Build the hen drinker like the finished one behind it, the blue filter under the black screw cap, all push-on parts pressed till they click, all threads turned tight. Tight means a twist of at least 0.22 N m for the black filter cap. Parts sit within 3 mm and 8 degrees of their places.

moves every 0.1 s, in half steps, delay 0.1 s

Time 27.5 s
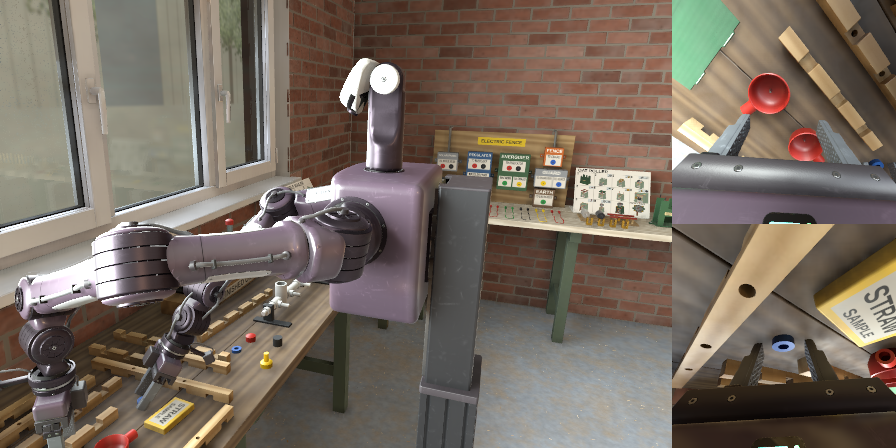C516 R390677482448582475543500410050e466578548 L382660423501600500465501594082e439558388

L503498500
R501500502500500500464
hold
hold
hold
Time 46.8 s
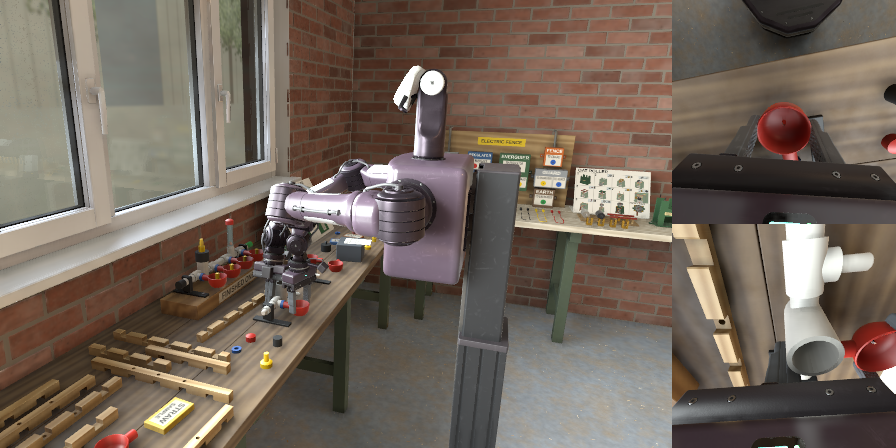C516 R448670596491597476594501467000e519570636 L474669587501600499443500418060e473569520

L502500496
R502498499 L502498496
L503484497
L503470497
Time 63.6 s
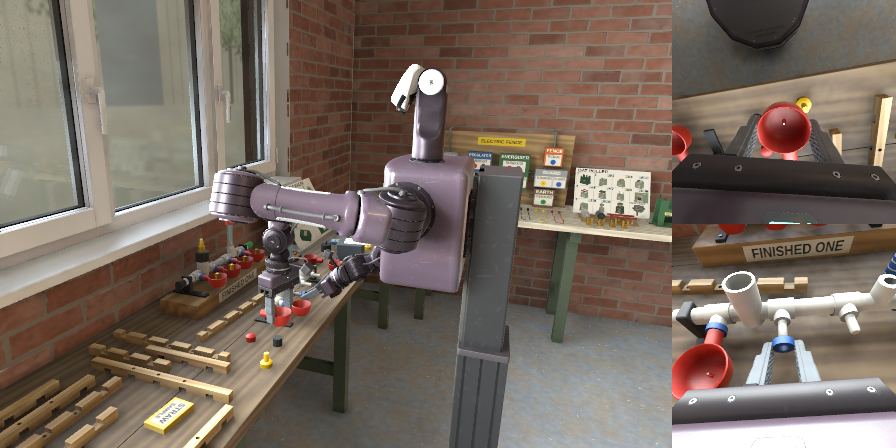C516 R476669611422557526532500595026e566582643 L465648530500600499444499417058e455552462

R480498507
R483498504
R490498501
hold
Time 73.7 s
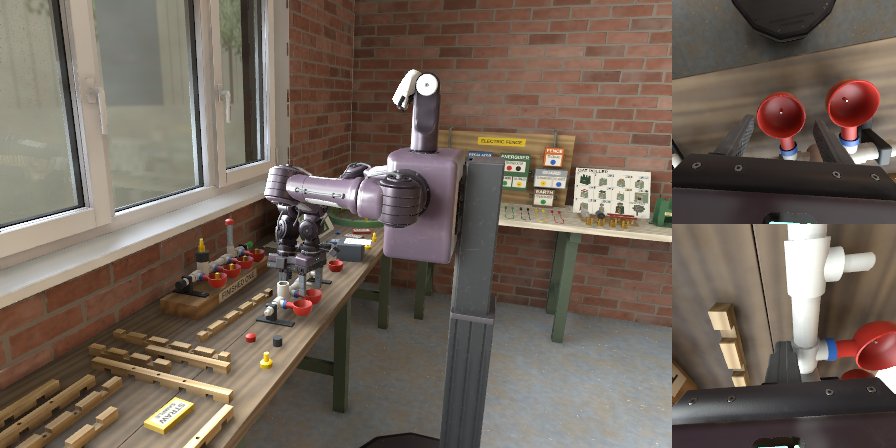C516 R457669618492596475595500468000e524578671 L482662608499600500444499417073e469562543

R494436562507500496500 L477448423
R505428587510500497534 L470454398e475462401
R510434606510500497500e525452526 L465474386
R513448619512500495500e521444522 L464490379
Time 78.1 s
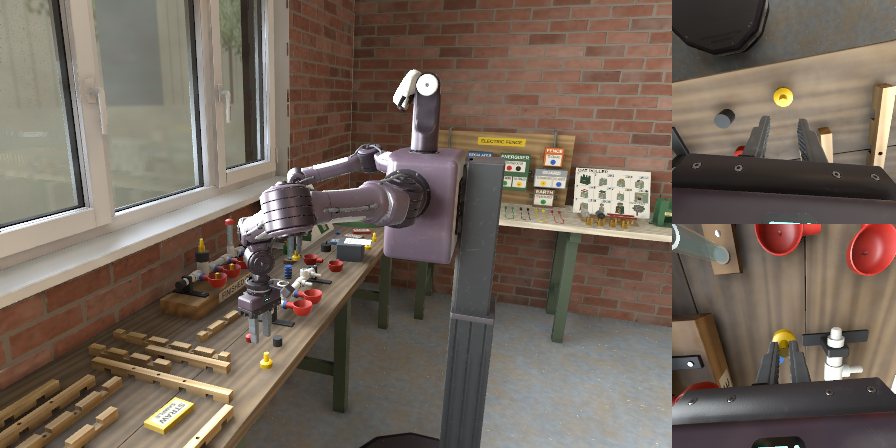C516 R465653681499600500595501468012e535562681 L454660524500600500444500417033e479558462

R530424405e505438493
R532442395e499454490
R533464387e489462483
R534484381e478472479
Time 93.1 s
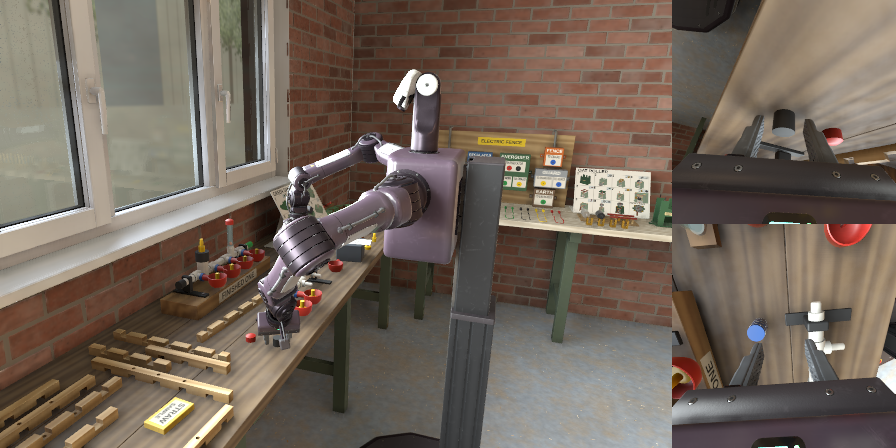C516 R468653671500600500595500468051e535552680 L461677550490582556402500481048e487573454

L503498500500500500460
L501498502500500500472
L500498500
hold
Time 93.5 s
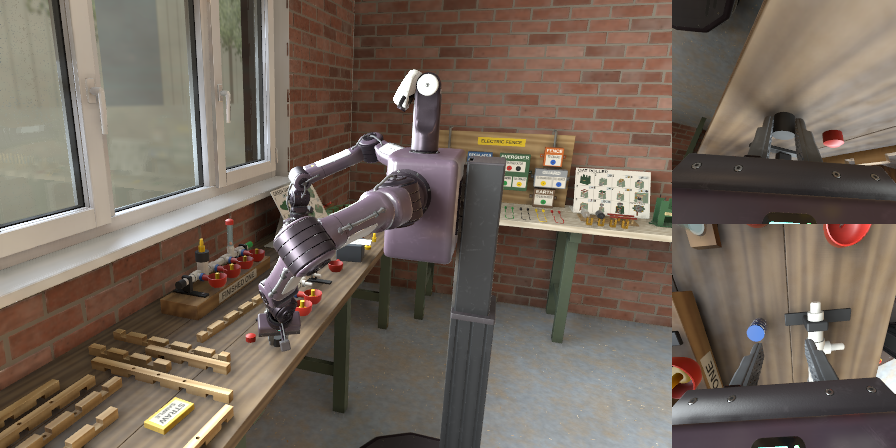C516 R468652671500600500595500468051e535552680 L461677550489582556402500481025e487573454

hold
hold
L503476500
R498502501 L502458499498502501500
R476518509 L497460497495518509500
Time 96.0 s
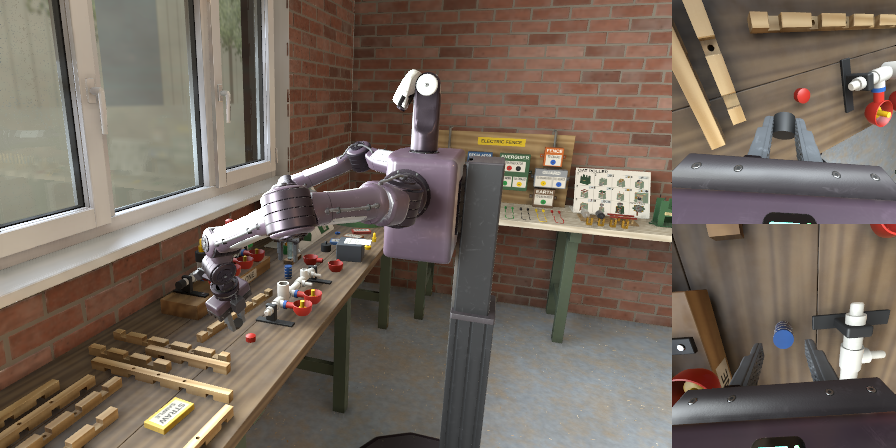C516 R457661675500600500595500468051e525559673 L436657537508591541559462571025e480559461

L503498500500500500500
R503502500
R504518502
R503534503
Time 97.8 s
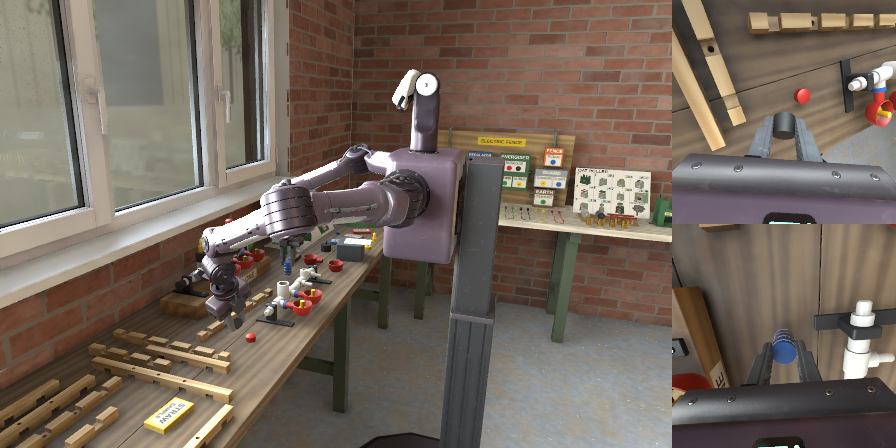C516 R457662673499600500595501468027e525560674 L436657537508591541559462571025e480559461

R507414403e494452487
R509426391
R508450381
R507472374e464478460
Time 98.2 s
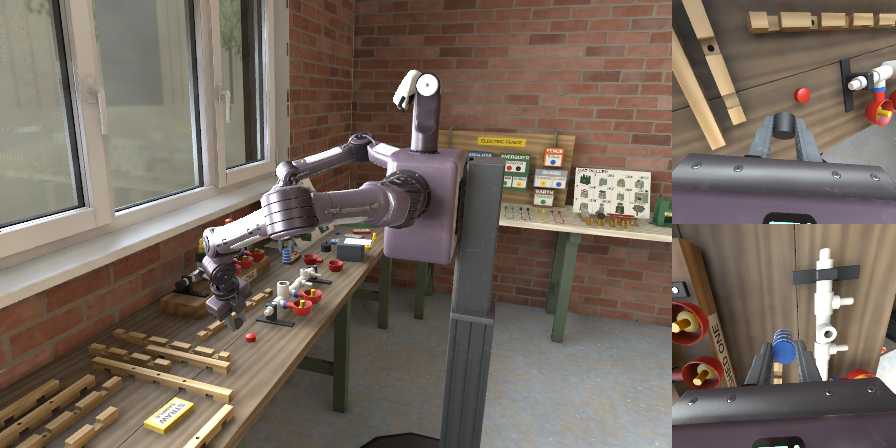C516 R458644652499600500595501468027e526550672 L436657537508591541559462571025e480559461

R508488369e457476448
R508496369e453492443
R510500375e454502442
R509500389
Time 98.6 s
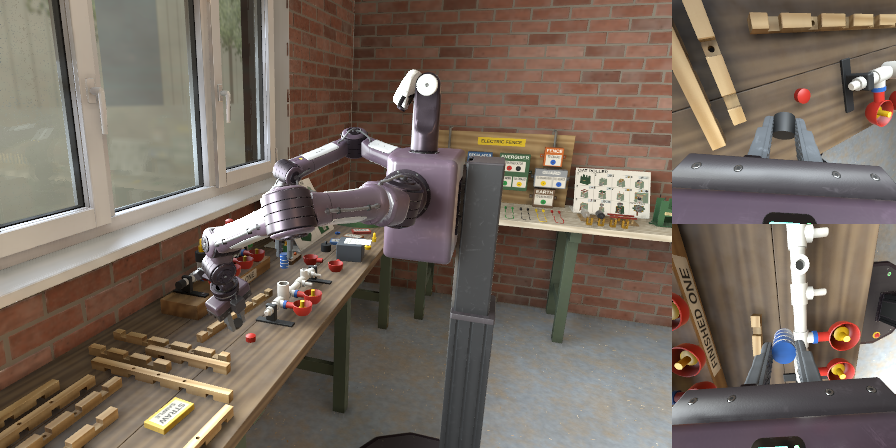C516 R458640623500600501595500468027e517546662 L436657537508591541559462571025e480559461

R507506421
R504510455
R503508482
hold
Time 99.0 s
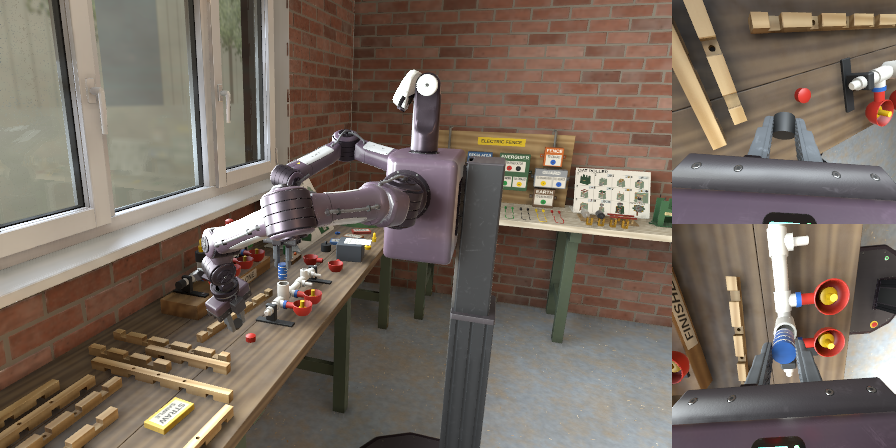C516 R459642605500600500595500468027e510548653 L436657537508591542559462571025e480559461

hold
hold
R503498500
hold
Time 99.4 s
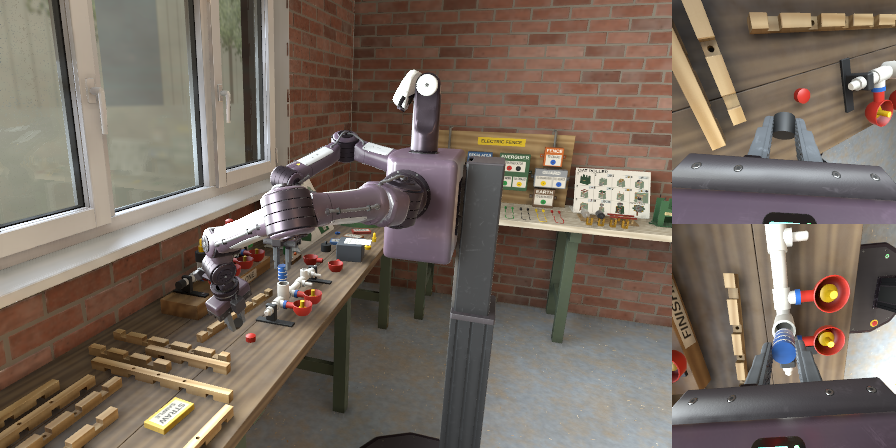C516 R459642604500600500595500468027e510548653 L436657537508591542559462571025e480559461

R503504503
R504516505
R505522506
R505520503
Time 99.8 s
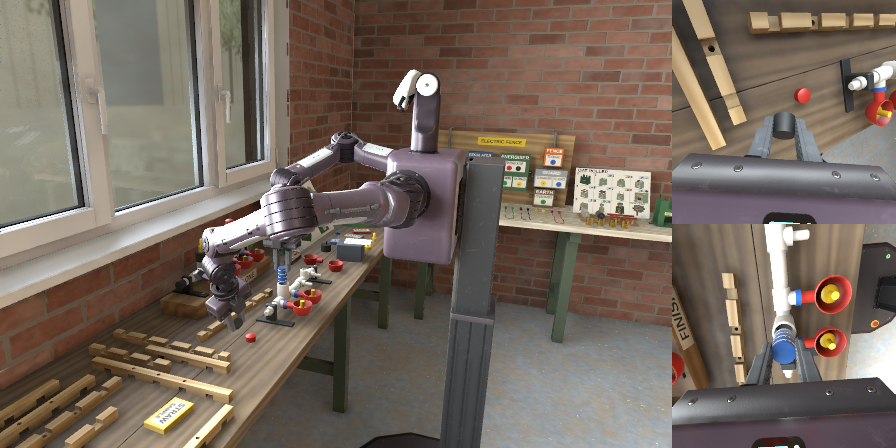C516 R459644604500600500595500468027e510549653 L436657537508591542559462571025e480559461

R504512502
R503504500
hold
hold
hold
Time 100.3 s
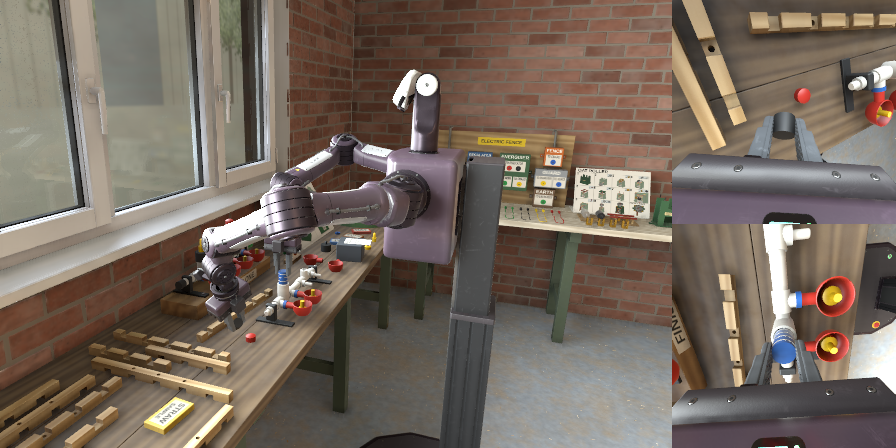C516 R460647605500600500595500468027e509551653 L436657537508591541559462571025e480559461

hold
R503498503
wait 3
R503514500
R503528500
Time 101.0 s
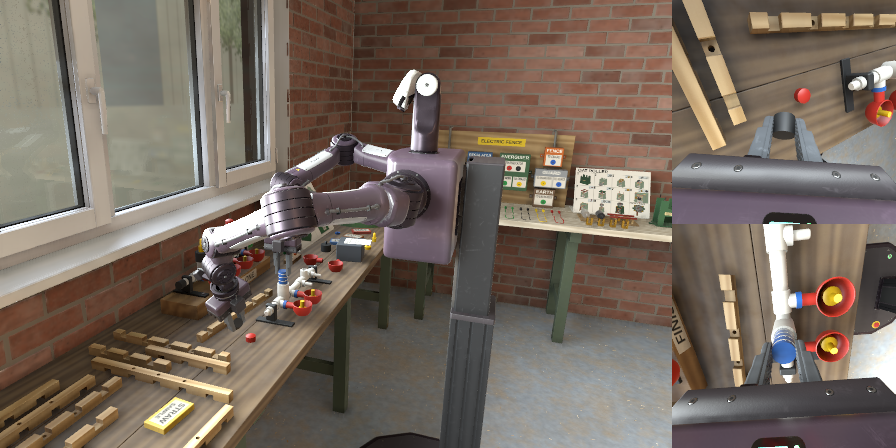C516 R460647605500600500595500468027e509551653 L436657537508591542559462571025e480559461

R504530502
R503526503500500500518
R503514503
R503504500
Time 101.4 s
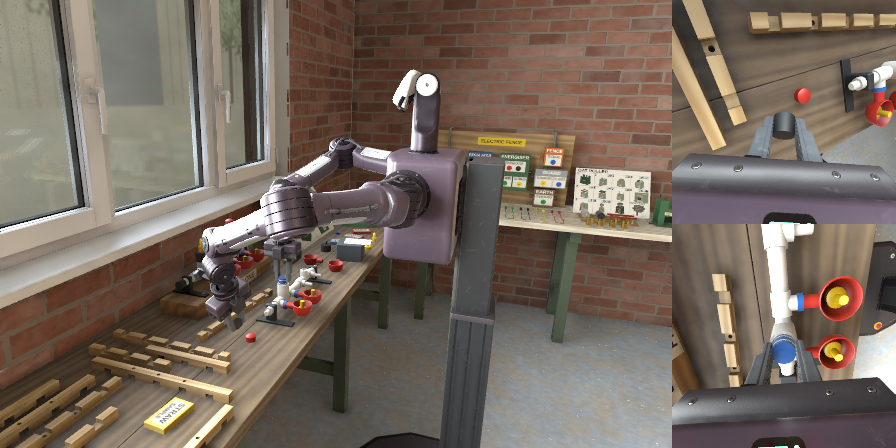C516 R459653605500600500595500468027e508554653 L436657537508591541559462571025e480559461

hold
hold
hold
R504494502 L504496505501504502500
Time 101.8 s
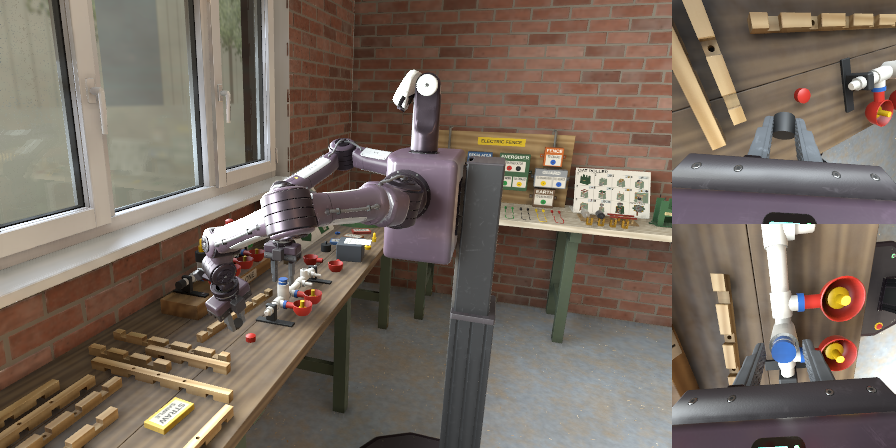C516 R459654605500600500595500468045e508555652 L436657537508591542559462571025e480559461

R504470505 L512484527511520507500
R507448515500500500460 L521474553522538513500
R521460553500500500460e528470537 L529478582531554521500
R534486594498500501460 L539490603539566528500
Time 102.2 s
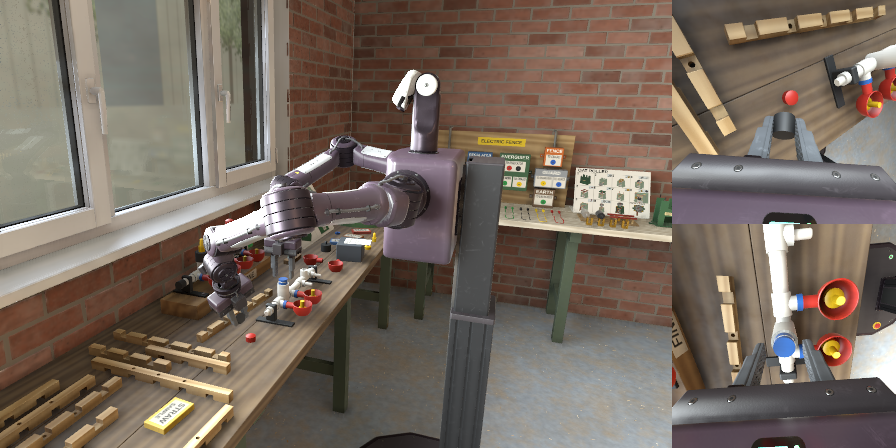C516 R460648606500600500595500468045e510552654 L438654542511587548571460558025e480559461

R539498616 L537508604545568535500
R539500619500500500460 L531526591548564538500
R538498617502500499472 L525548565549558540500
R539500613e563496551 L518562540545550538500
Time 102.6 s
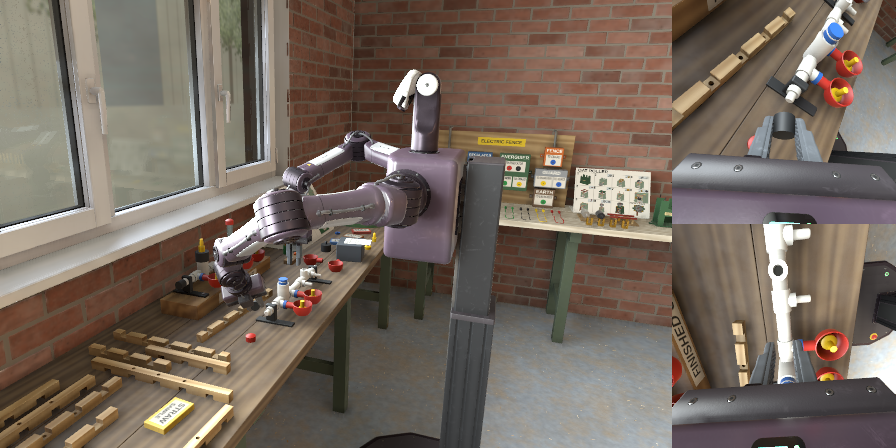C516 R468646630499600499595501468014e524549670 L445656564520572566596472502025e475564468

R539498613e567494546 L511556522534536532500
R539498616e569498542 L506540511524522522500
R539502616e562506534 L505520503512510511500
R539510613e553510526
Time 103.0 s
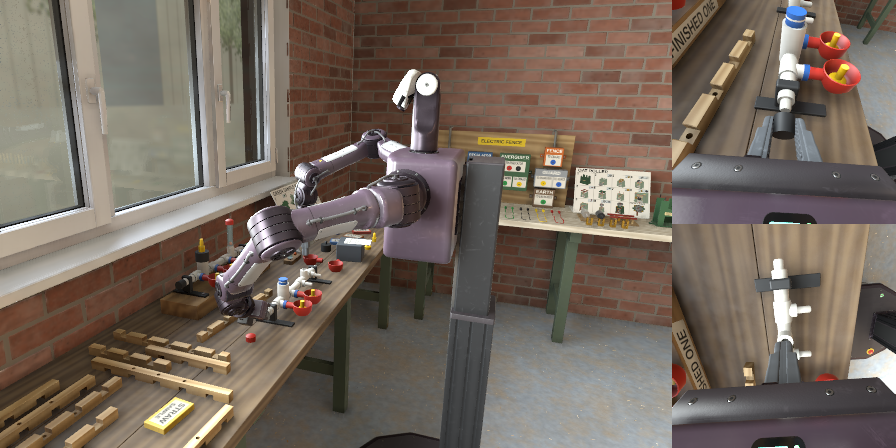C516 R476646655500600500595500468000e540548682 L448668570526558577595498469025e471573474

R536534603
R529560588e527538517
R521580560e505550509
R511584532e488546502 L500500500
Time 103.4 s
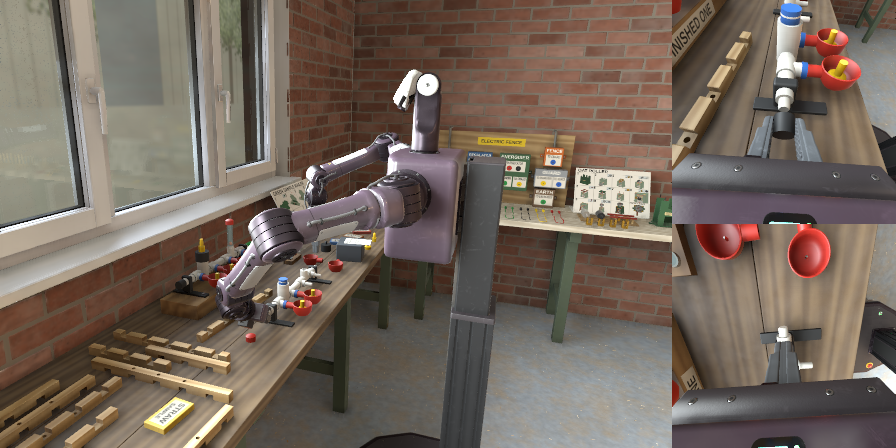C516 R484654678500600500595500468000e551553687 L448668571526557578595500468025e471574474

R505568512e486544499
R503544500e489528499
R503520497
hold
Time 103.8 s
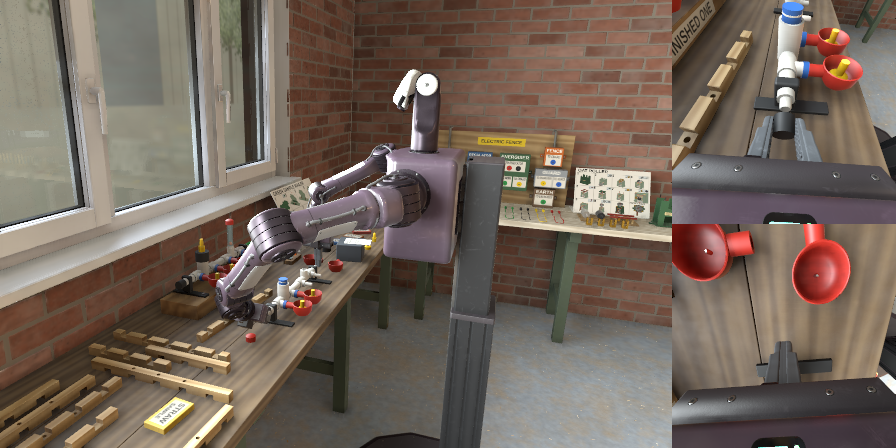C516 R486670683500600500595500468000e550562687 L448669571526557578595500468025e471574474

hold
hold
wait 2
R500498497
R499498496
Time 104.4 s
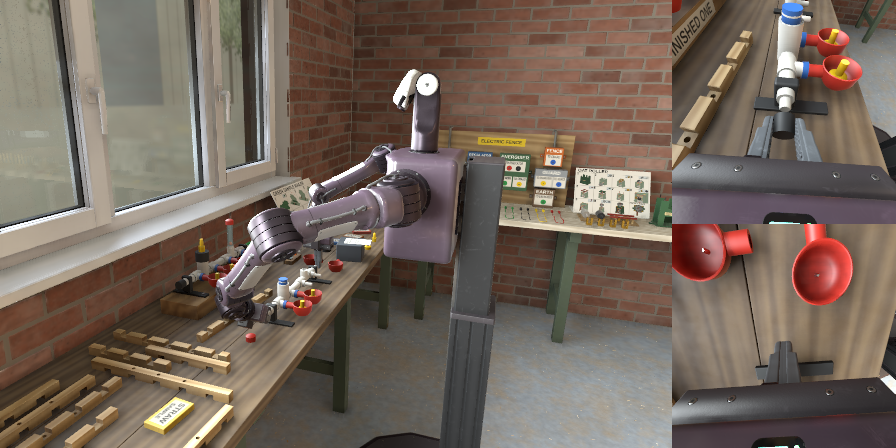C516 R486670683500600500595500468000e550562687 L448669571526557578595500468025e471574474

hold
hold
hold
R500498487 L505498512
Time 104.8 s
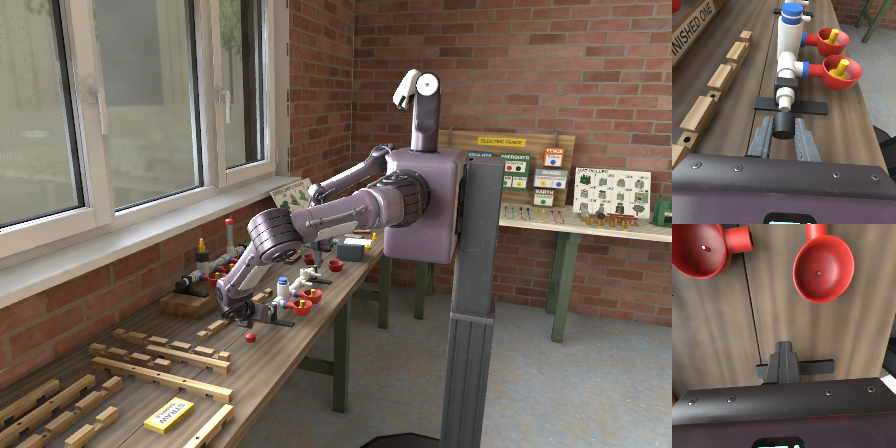C516 R485670682500600500595500468000e549562687 L448669571526557578595500468025e471574474

R496498480 L509496524
R498498486 L510498528
L509498524
hold
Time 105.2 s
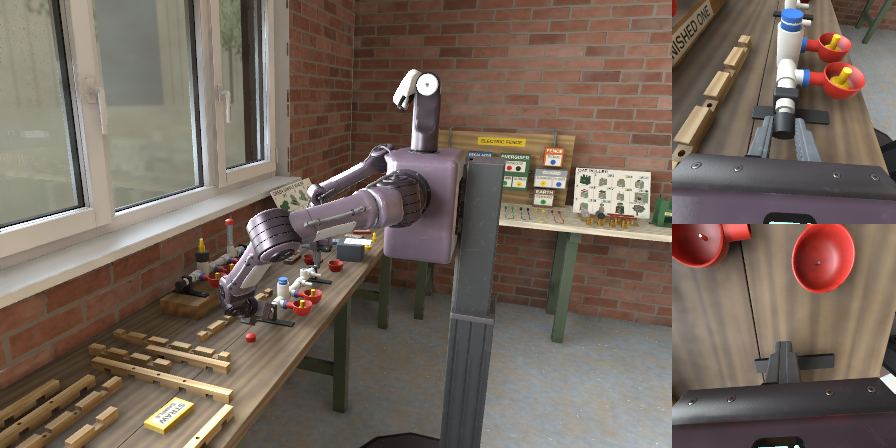C516 R484670680500600500595500468000e548562687 L450669576526557578595500468025e470575476

hold
L502498499
hold
R499498496
R497498484 L505498506
R494498474 L506498513
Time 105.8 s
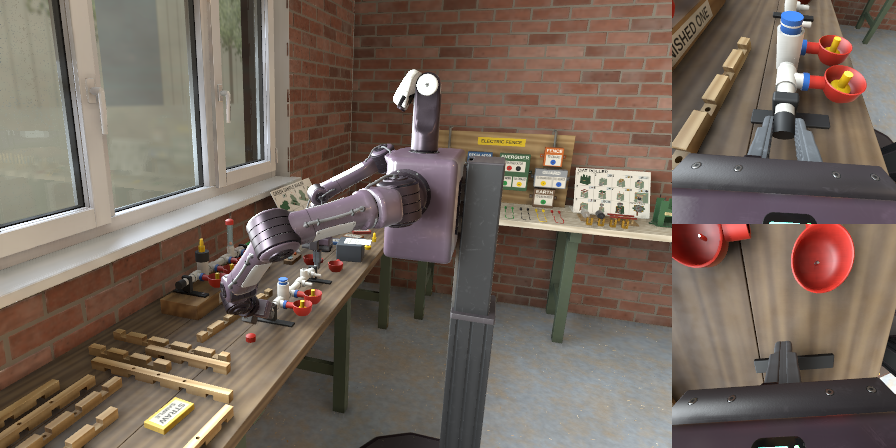C516 R485670680500600500595500468000e548562687 L450668577526558578595500468025e470575477

R491498471 L509498521
R491498471 L512498527
hold
hold
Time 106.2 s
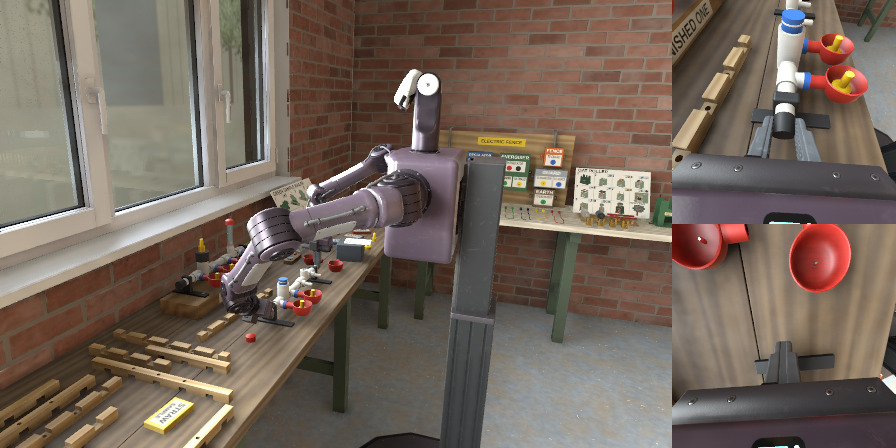C516 R485670680501600502594500467000e547562687 L450669577526559577595499469025e470575477

hold
R489498465 L514498533
R488498461 L515498537
R487498459
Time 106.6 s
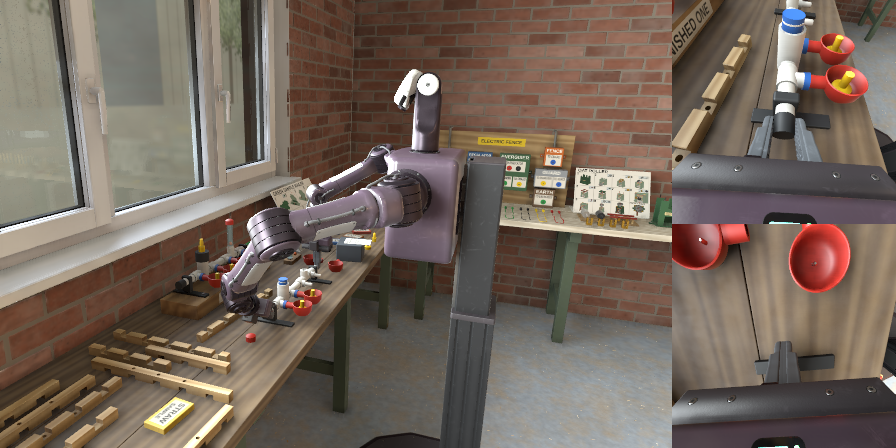C516 R485670680501600503594500467000e547562687 L450669577525559576595499469025e470575477

L515496537
hold
hold
R484498456 L516498541
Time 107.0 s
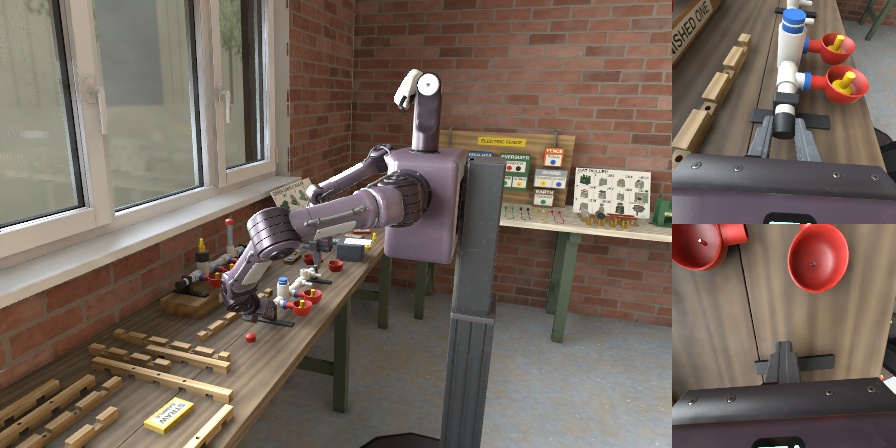C516 R485670680501600504594500466000e547562686 L450669577525560576595499469025e470574477

R483498452 L517498546
hold
hold
hold
R488498463 L514498533
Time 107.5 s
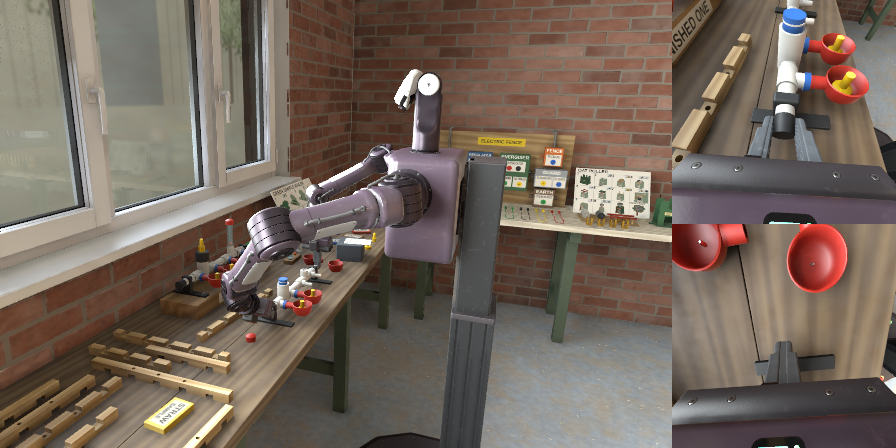C516 R485670679502600505594500466000e546562686 L450669577525560576595499469025e470574478

R492498475 L509496521
R497498487 L507496512
R501498494 L504496505507502499519
R502498496 L504496502
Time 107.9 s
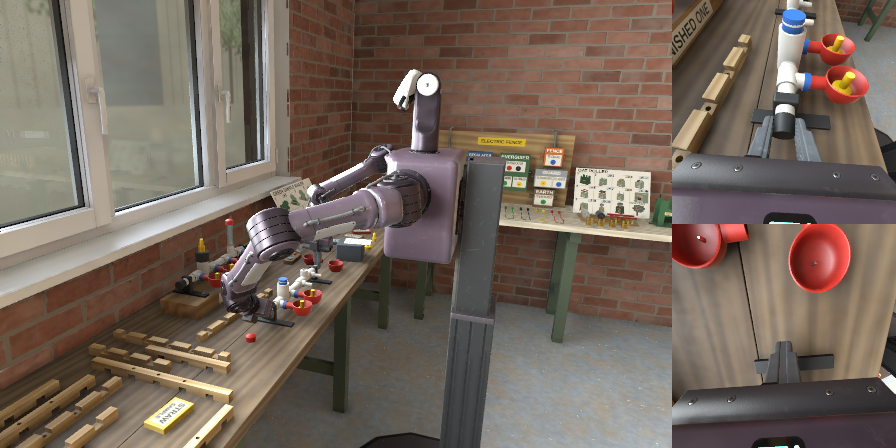C516 R485670679500600501595500468000e549563687 L450669577526559577595499469025e470575477

hold
hold
hold
hold
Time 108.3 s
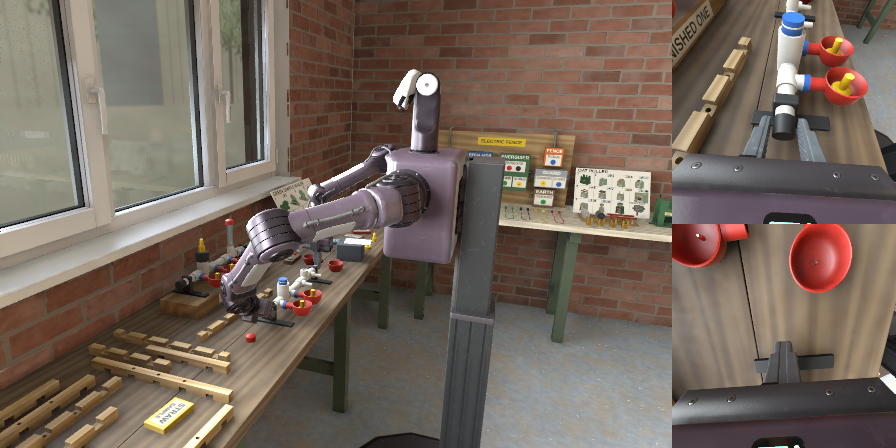C516 R485670679500600500595500468000e549563687 L450668578526558577595500468044e470575477

R502496499 L502496499501500502500
L500480497e499486498
L500464497e499476496
L502464499
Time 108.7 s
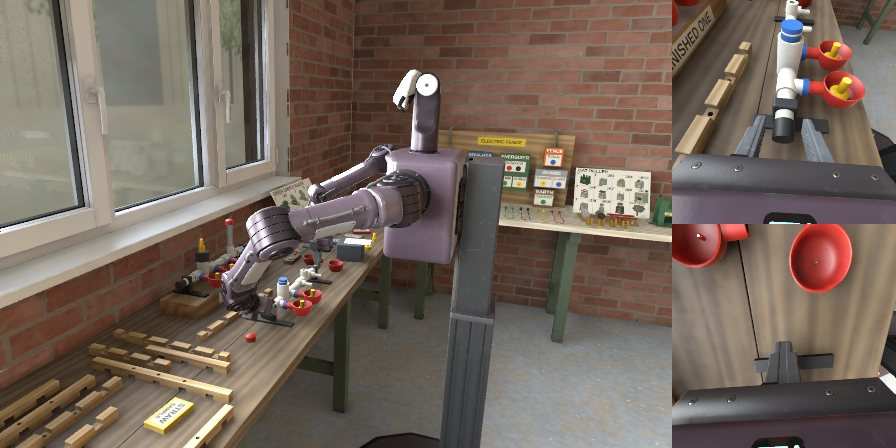C516 R485670679500600500595500468000e549563687 L450665577526557578595501468044e470574477

R502496499500502500500 L503472500497498497506
R501484507499510506500 L497480503491488486500
R496470517499524511540 L494482505484474474500
R488466517498544520540 L492480512476462465500
